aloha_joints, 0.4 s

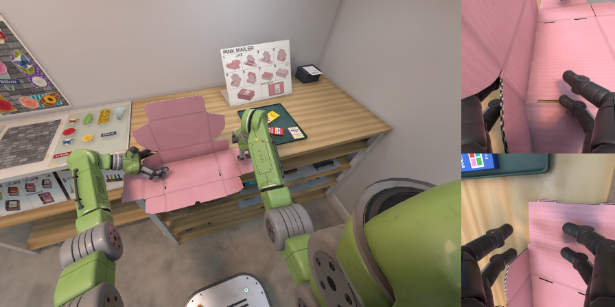R joints 6 -14 76 52 146 109 -38, 600 -241 866, 42 -1 -91, -91 4 -42, 61, tips 19 -38 146, 18 38 146, -18 39 147, -18 -38 147. L joints 12 26 29 41 100 -121 32, 632 95 856, 10 -85 -52, -99 -1 -17, 61, tips 18 38 146, 18 -39 146, -18 -38 146, -18 37 146. Torso joints 623. Base. Head -19 50. Camera 102 -25 1466, 61 -21 -76, -32 -95 0
[0.206, 0.455, 0.506, 0.714, 1.748, -2.105, 0.559, 0.48, 0.018, 0.038, 0.146, 0.018, -0.039, 0.146, -0.018, -0.038, 0.146, -0.018, 0.037, 0.146, 0.098, -0.241, 1.326, 0.914, 2.556, 1.910, -0.666, 0.48, 0.019, -0.038, 0.146, 0.018, 0.038, 0.146, -0.018, 0.039, 0.147, -0.018, -0.038, 0.147, 0.623, 0.000, 0.000, 0.000, -0.329, 0.869]

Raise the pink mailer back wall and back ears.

[0.204, 0.440, 0.495, 0.725, 1.733, -2.085, 0.532, 0.36, 0.018, 0.038, 0.146, 0.018, -0.032, 0.146, -0.018, -0.038, 0.147, -0.018, 0.044, 0.148, 0.015, -0.151, 1.272, 0.840, 2.545, 1.852, -0.561, 0.48, 0.018, -0.039, 0.147, 0.018, 0.039, 0.146, -0.018, 0.039, 0.146, -0.018, -0.037, 0.147, 0.623, 0.000, 0.000, 0.000, -0.328, 0.869]
